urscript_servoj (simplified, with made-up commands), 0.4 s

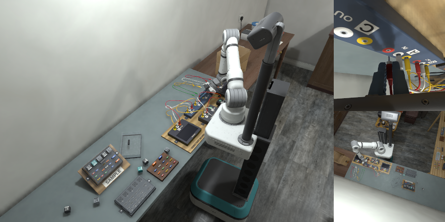R joints 59 51 124 -111 -50 8, 381 -229 79, 51 54 -67, -72 69 1, 9. Torso joints 599. Base. Camera -178 1125 1279, 40 -61 -68, -85 -52 -4
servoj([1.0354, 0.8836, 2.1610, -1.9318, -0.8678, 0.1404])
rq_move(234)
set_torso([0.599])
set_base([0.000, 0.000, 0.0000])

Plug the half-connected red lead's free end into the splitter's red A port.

servoj([1.0330, 0.9079, 2.1512, -1.9174, -0.8619, 0.1217])
rq_move(254)
set_base([0.000, 0.000, 0.0001])
